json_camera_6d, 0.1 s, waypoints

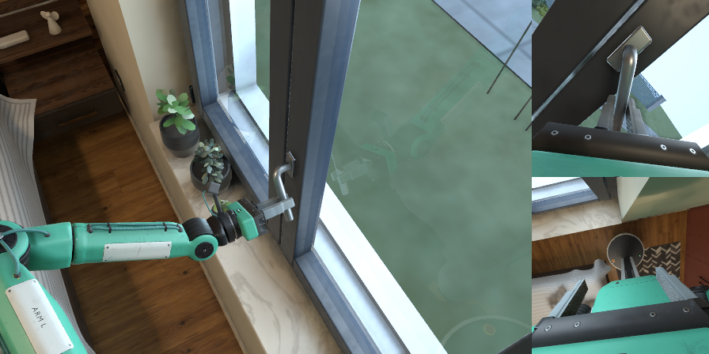R 117 382 499, 0 56 83, 46 74 -49, 110. L 44 54 1083, 90 -37 25, 36 27 -89, 18. Camera 2294, 0 -55 -83
{"right": {"position": [0.117, 0.382, 0.499], "rotation": [0.886, -0.386, 0.256, 0.463, 0.737, -0.493], "gripper": 0.110}, "left": {"position": [0.044, 0.054, 1.083], "rotation": [-0.261, -0.891, -0.371, 0.359, 0.267, -0.894], "gripper": 0.018}}

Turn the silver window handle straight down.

{"right": {"position": [0.118, 0.382, 0.500], "rotation": [0.886, -0.386, 0.256, 0.463, 0.738, -0.491], "gripper": 0.110}, "left": {"position": [0.034, 0.041, 1.105], "rotation": [-0.109, -0.738, -0.666, 0.440, 0.565, -0.698], "gripper": 0.000}}
